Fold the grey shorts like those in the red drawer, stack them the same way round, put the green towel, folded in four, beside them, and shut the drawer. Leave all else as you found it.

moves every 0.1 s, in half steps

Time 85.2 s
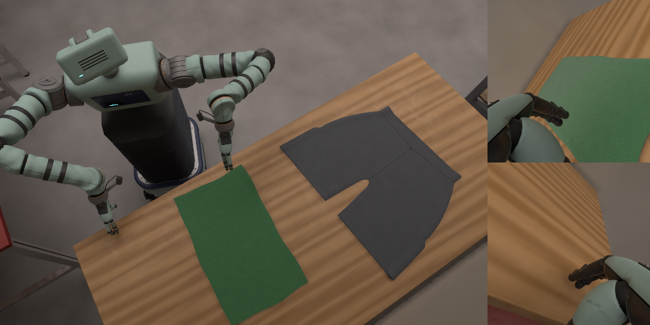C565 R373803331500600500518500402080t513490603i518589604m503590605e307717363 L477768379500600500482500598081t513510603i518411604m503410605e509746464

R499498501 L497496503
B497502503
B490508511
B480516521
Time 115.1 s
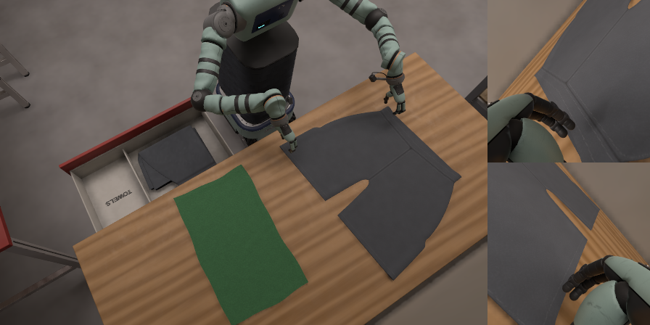C565 R534798405501600500553500415046t513510604i518569605m504568605e451774442 L641798445501600499448501585046t512490604i518431605m504431605e630772538

R501516504496500499500 L499516504497500497500
R501520504494500497500e503526508 L499522504494500497500
R501522504494500497500 L499524504494500497500
R501522504494500497500 L499524504
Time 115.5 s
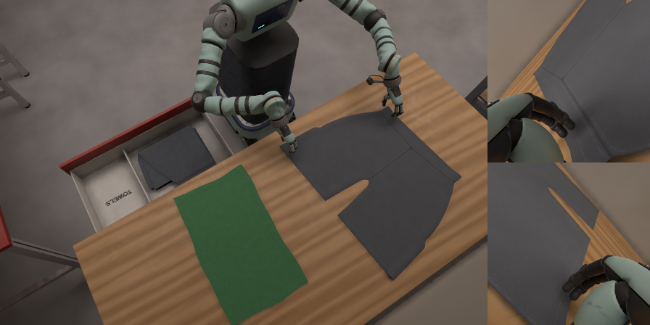C565 R535803406502600496553495415046t513510604i518569605m504568605e451778443 L641803446502600496448505585046t512490604i518431605m504431605e630775540

R501520504 L497520503499500499500
R500514503 L499516504
R499510501 L500510503
R499506501 L499504501
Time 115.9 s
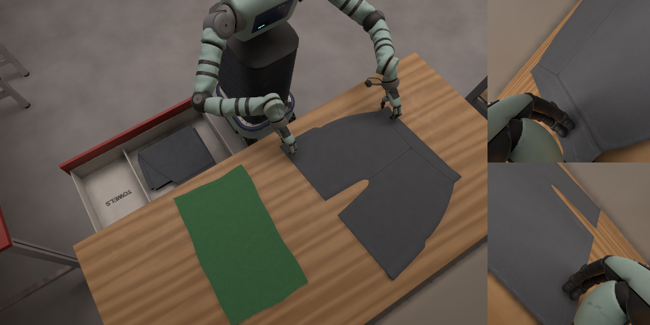C565 R535807406503600495553494415046t513510604i518569605m504568605e450780444 L641807446503600496448505585046t512490604i518431605m504431605e630777541

L499502501
R499504501
hold
Lt500501501m500501501
R500504500
Rt500499500
Rt500503500i500497500m500497500 Lt500497500i500503500m500503500
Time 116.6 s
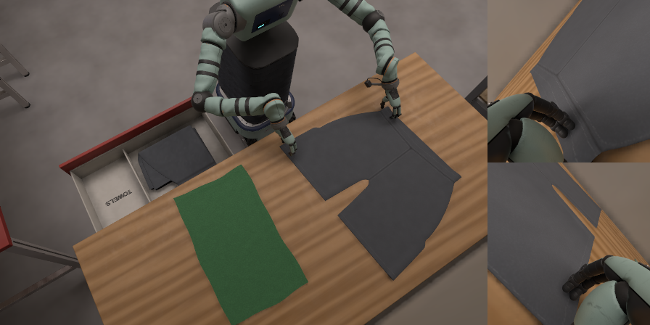C565 R535807406503600496553495415046t512510604i518569605m504568605e450781444 L641807446503600496448505585046t512490605i518431605m504431606e630777541

Rt500505500i500495500m500495500 Lt500496500i500505500m500506500
Ri500495500 L499502501
Ri500495500m500495500 Lt500496500i500505500m500506500
Rt500505500i500495500m500495500 Lt500495500i500505500m500506500
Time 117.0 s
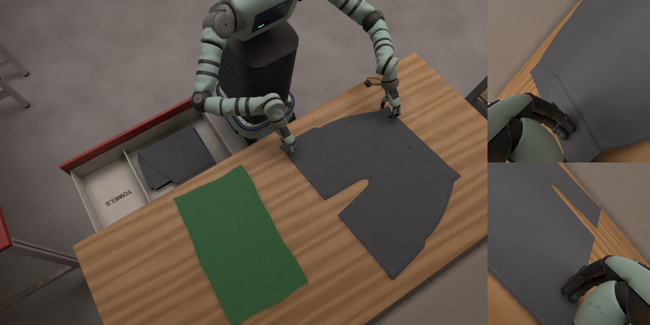C565 R535807406503600496553495415040t512511604i518564605m504564605e450781444 L640807446503600496448505585040t512488605i518436605m504435606e629777541

Ri500495500m500495500 Li500505500m500506500
Rt501500500i500495500m500495500 Lt501495500i500505500m500506499
Ri500495500m500495500 Lt501494500i500505500m500507499
Ri500495500m500495500 Li500505500
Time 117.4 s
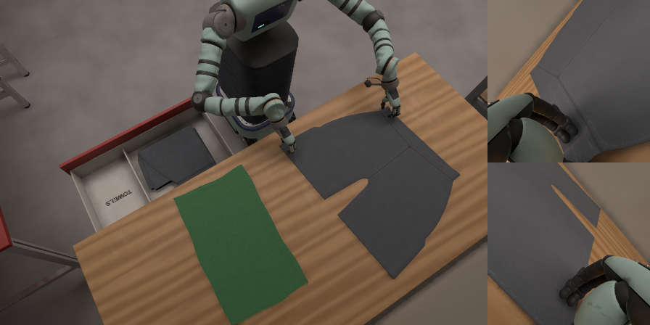C565 R535807406503600496553495415035t512511604i518558605m504559605e450781444 L640807446503600496448505585033t512486605i518441605m504440606e629777541

Ri500495500m500495500 Lt501493500i500506500m500506500
Rt500501500i500495500m500495500 Li500506500m500505500
Ri500495500m500495500 Lt500493500i500506500m500505500
Ri500494500m500494500 Lt500492499i500507499m500506499
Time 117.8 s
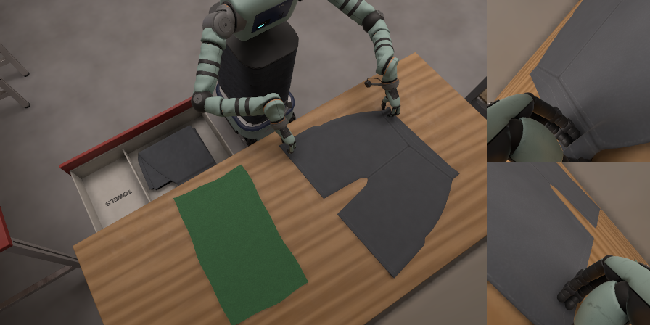C565 R535807406503600495553494415031t512510604i518553606m504554606e450781444 L640807446503600496448505585023t513481605i518446606m504446606e630777541

Ri500494500m500494500 Lt500492499i500507499m500506499
Ri500494500m500494500 Lt500493499i500507499
Ri500493499m499494499 Lt500494500i500506500m500505500
Ri500493499m499494499 Li500506500m500504500
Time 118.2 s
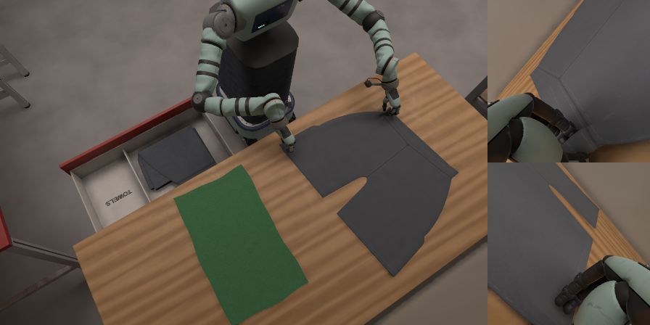C565 R535807406503600495553494415025t512510604i518547606m504548606e450781444 L640807446503600495448506585010t513474605i518452606m504451605e630777541

Ri500493499m500494499 L500502503t499495500i500501500m500505500
Rm500495500 Lt499493500i500500499m500505500
Ri500494498m500495500 Lt499492499m500506499
Rm500495500 Lt500493499m500501499
